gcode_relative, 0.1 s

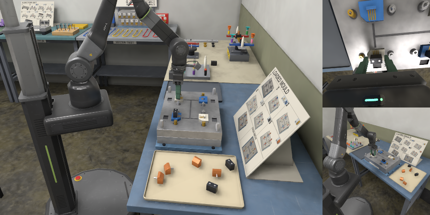R 492 -123 118, -1 0 -100, -40 -92 0, 47. Base. Camera 104 -1207 687, 23 84 -49, 96 -28 -2

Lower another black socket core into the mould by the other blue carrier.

G91 G1 X-0.4 Y-2.0 Z7.9
